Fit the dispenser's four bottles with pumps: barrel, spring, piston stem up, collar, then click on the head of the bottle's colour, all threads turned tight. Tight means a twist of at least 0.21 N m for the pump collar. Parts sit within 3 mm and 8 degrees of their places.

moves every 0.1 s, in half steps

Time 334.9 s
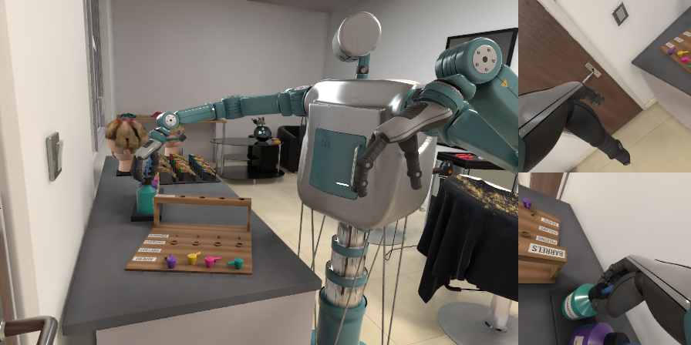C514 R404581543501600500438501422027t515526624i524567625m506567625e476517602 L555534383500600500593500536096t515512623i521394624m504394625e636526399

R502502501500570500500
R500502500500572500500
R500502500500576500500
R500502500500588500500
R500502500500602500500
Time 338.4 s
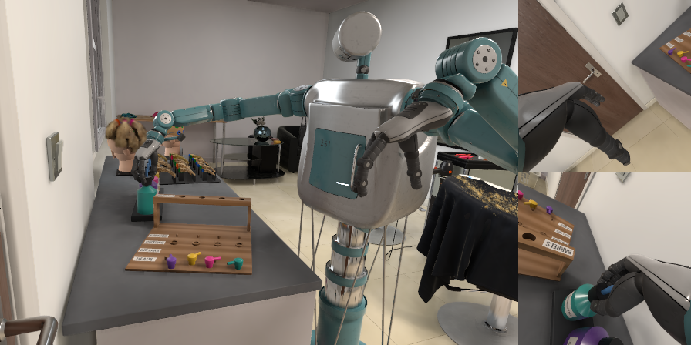C514 R404581543500600500453500412030t515523625i524568626m506569625e475520599 L555533383500600500593500536096t515512623i521394624m504394625e636526399

R500500500500502500500t501508498i499495498m500497499
R501500503502524501500t502519495i498491497m500494497
R501500503502552501500t502528492i498486496m500490496
R501500503500568500500t502527492i498486496m500489496e507476524
R499500502498572499500
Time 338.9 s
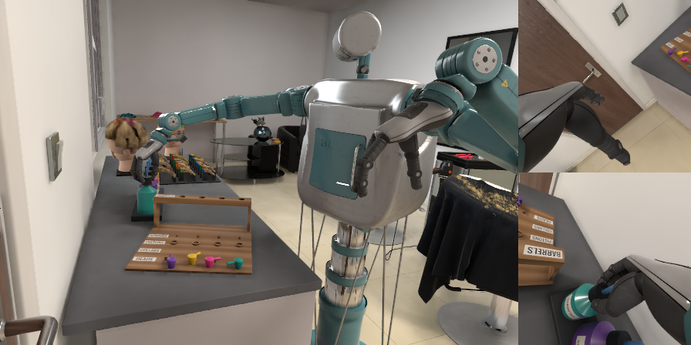C514 R404581543500600501433501426027t515526624i524567626m507568625e476517603 L555534383500600500593500536096t515512623i521394624m504394625e636526399

R500500500498572499500i497485496m499488495
R500500500500572500500
R500502500500582500500
R499500502500598500500
R499500502500608500500
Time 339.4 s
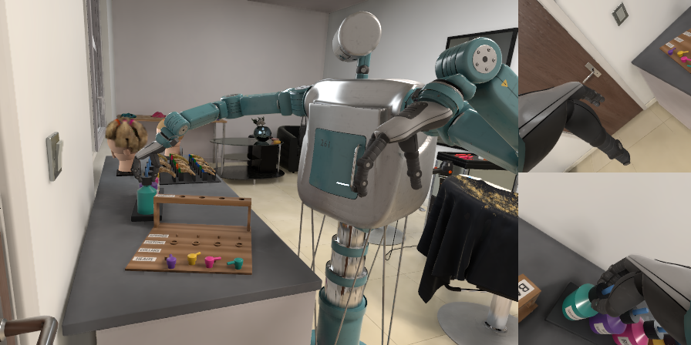C514 R404581543501600500400501498027t515526624i524567626m506568625e474517599 L555534383500600500593500536096t515512623i521394624m504394625e636526399

R499500502500612500500
R499500502500612500500
R499500502502612501500
R502500501503606499500e483510389
R500500500501596498500
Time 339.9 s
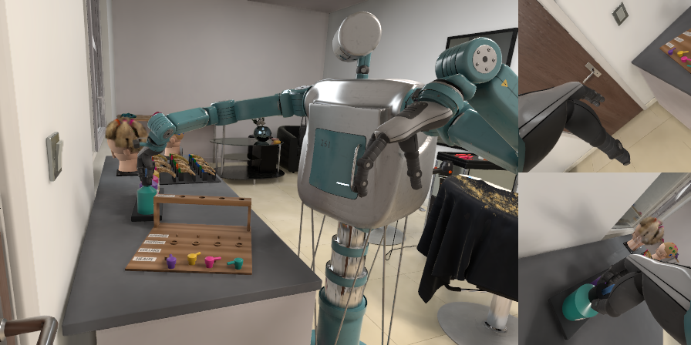C514 R404582543500600499446501584027t515525624i524566626m506568625e468522575 L555534383500600500593500536096t515512623i521394624m504394625e636526399

R502500501500582500500t502519495i499490497m500492497
R502500501502546501500t501505499i500497499m500498499
R502500501502510501500t500499500i500501500m500501500
R502500501500492500500t500498500i499501500m500501500
R502500501500480500500t500498500i499501500m500501500
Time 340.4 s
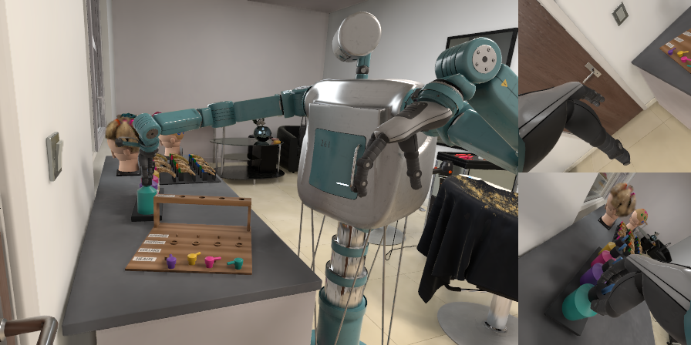C514 R404581543500600500478500598031t515523625i524568626m506570625e468523562 L555533383500600500593500536096t515512623i521394624m504394625e636526399

R500500500500450500500t500498500i499502500m500502500
R499500502500420500500t500495500i500507500m500506500
R499500502500404500500t500494500i500509499m500507500e509486607
R500500500500400500500t500496500i500506499m500504500
R500500500498400499500i500502500
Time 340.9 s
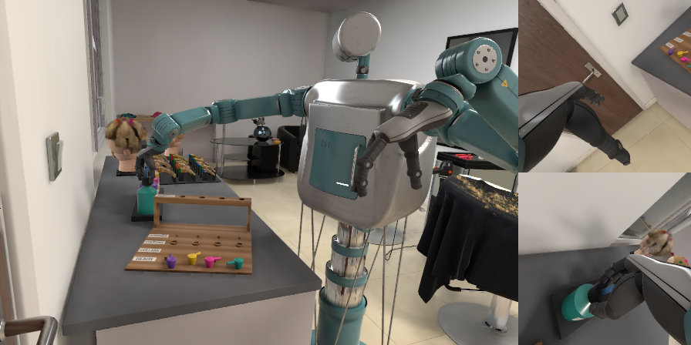C514 R404581543500600500420499560044t515518625i524577625m506576625e469521585 L555534383500600500593500536096t515512623i521394624m504394625e636526399

R500500500498400499500i500499500
R500500500498400499500
R500500500498402499500e522480557
R499500502500408500500
R497498501497416501500
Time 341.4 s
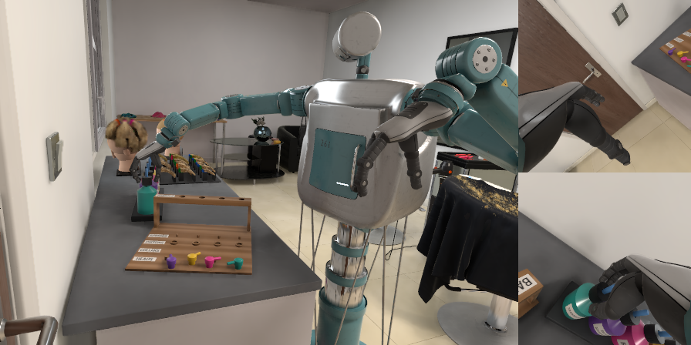C514 R405582543501600501403501474044t515517625i524576625m506576625e476517602 L555533383500600500593500536096t515512623i521394624m504394625e636526399

R497498501498422499500
R497498501499426502500
R497500501499428502500
R497500501500426500500
R498498499500424500500
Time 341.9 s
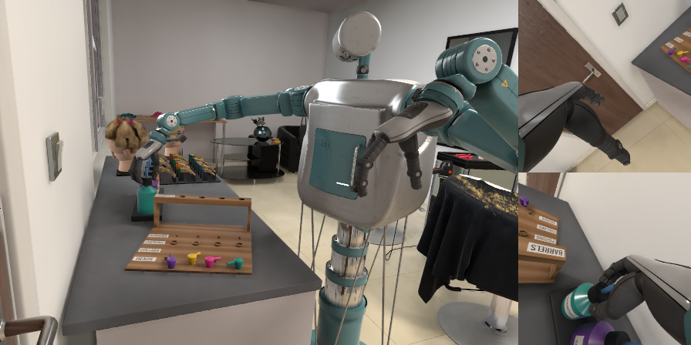C514 R404582543500600500442501419044t515517625i524576625m506576625e475518601 L555534383500600500593500536096t515512623i521394624m504394625e636526399

R501500498500426500500t500504500i500497500m500497500
R502500496500444500500t500506500i500495500m500495500
R502500496500464500500i500495500m500495500
R500500500500482500500t500505500i500495500m500495500
Rt500499500i500495500m500495500
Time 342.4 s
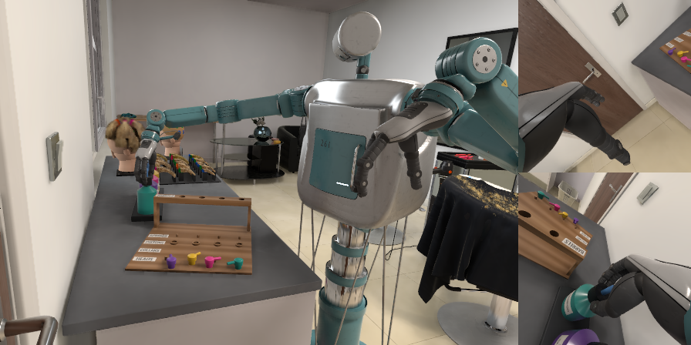C514 R404582543500600500482500402034t515522625i524571625m506571625e471522590 L555534383500600500593500536096t515512623i521394624m504394625e636526399

R500500500t500499500i500495500m500495500
Ri500498500m500495500
Rt500507499i500498499m500498499
Rt501518496i499493498m500494497
Rt502526493i499489497m500490496
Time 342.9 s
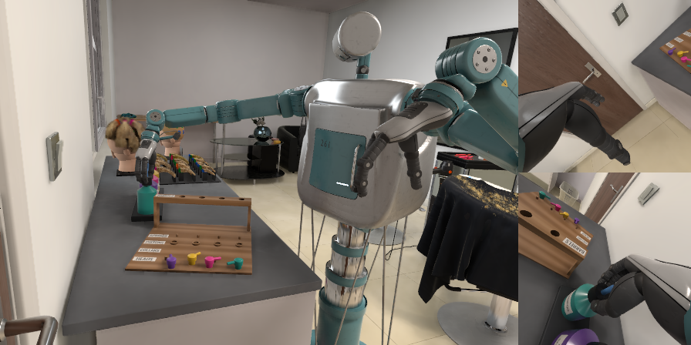C514 R404582543500600500482500402028t515524624i524567625m506567625e471522589 L555534383500600500593500536096t515512623i521394624m504394625e636526399

R499500502t502526492i499488496m500488495
R499500502i498486496m499487495
Rt503525492
hold
hold
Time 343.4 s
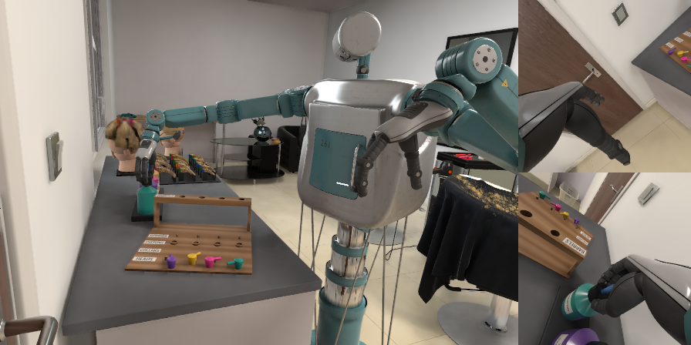C514 R404582543500600500482500402027t515525624i524567625m506567625e471522589 L555534383500600500593500536096t515512623i521394624m504394625e636526399

R498502504500534500500
R498502504502570501500
R501502503500582500500
R501504503500578500500
R502504501500572500500
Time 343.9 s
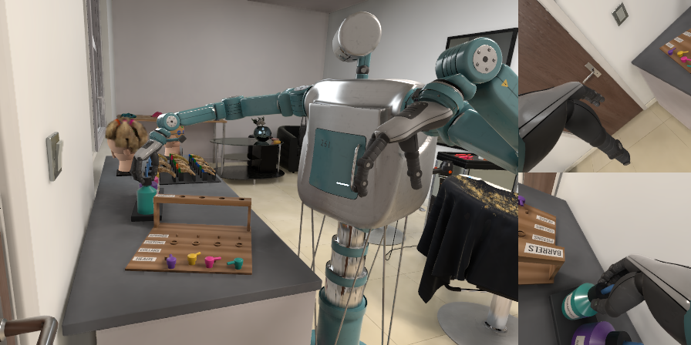C514 R404582543501600501430501429027t516525624i523567625m506566625e476519602 L555534383500600500593500536096t515512623i521394624m504394625e636526399

R502504501500572500500
R502504501500576500500e506514506
R502504501500580500500
R502506501500590500500
R502506501500600500500
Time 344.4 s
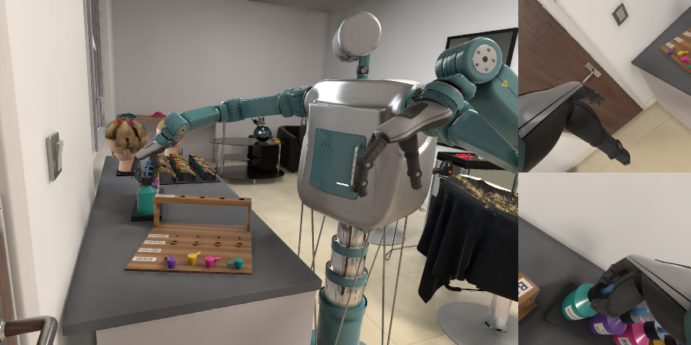C514 R404582543500600499400500496027t516525624i523567625m506566625e476521601 L555534383500600500593500536096t515512623i521394624m504394625e636526399

R500506500502588501500
R500508500502564501500t501525492
R500508500501546498500
R502508501501540498500
R502508501503530499500
